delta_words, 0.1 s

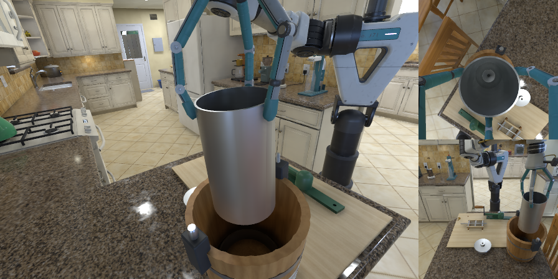R 34 87 279, 1 99 -15, -57 13 81, 103, tips 0 -56 199, 52 31 199, -49 30 199. Base. Camera 497, -2 43 90, 100 6 0

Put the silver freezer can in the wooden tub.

R right 4 down 34 away 3 tipaway 1 close 15t500529497i462475494m536478494 B500500500
